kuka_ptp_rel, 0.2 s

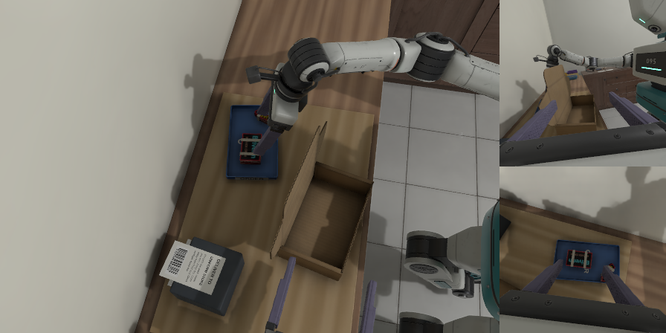R joints 91 16 -64 57 -114 95 27, 672 -137 92, 35 6 -94, 16 -99 0, 97. L joints 47 47 -18 86 -46 88 -59, 469 181 179, -6 -99 -13, -100 6 0, 128. Torso joints 200. Base. Camera 523 367 917, 16 -44 -89, -97 -25 -5

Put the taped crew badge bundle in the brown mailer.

R: PTP_REL {A1 0.26, A2 -3.53, A3 -0.79, A4 -6.26, A5 -0.31, A6 -1.41, A7 -1.82}
L: PTP_REL {A1 0.00, A2 -0.01, A3 0.00, A4 -0.05, A5 0.00, A6 0.02, A7 -0.02}
